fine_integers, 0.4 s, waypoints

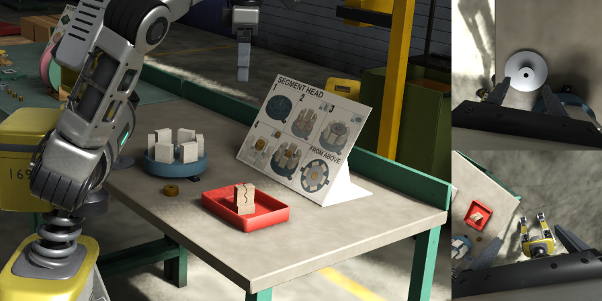R 340 18 485, 0 0 -100, 0 -100 0, 110. L -51 727 81, 0 0 -100, 82 57 0, 66. Base. Camera 364 -1327 798, -4 94 -34, 100 5 4
34046,1843,48534,-31414,-4,-2,11000,-5127,72661,8070,14490,27821,-11,6570,0,0,0

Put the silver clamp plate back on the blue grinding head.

34054,1768,48535,-31415,-4,-4,11000,-5317,72658,2079,14496,27883,14,6570,0,0,-2
